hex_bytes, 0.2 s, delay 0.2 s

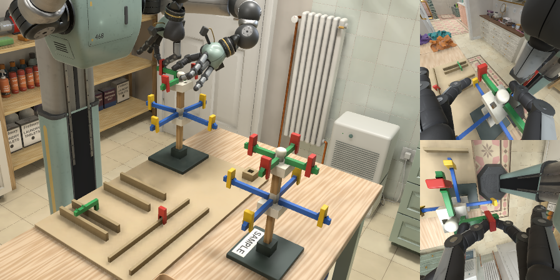R -120 450 1394, -20 97 12, -81 -24 54, 4, tips 0 -8 141, 23 84 143, 0 13 146, -23 77 145. L -63 460 1329, -85 44 -29, -32 0 95, 70, tips 0 45 145, 23 -102 129, 0 -43 147, -23 -103 129. Base. Camera 795, 3 46 89, 100 -6 0

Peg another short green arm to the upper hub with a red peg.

800800800800800800FFF8007F380D8008008008008007F3800800800800800800800800800724800800800800800800800800800800800800800800800
